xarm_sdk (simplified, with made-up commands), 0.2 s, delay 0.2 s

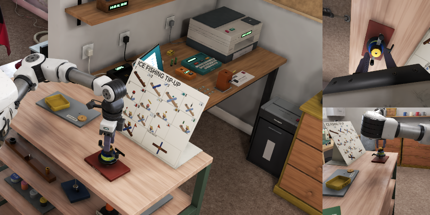R 604 -188 897, 0 1 -100, 88 48 0, 39. Camera -377 -1116 1959, 67 50 -55, 65 -75 13
arm.set_servo_cartesian([603.8, -188.0, 896.5, 179.9, -0.3, 118.4])
arm.set_gripper_position(303)

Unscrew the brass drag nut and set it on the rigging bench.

arm.set_servo_cartesian([603.7, -188.3, 887.4, 179.9, -0.3, 118.5])
arm.set_gripper_position(149)
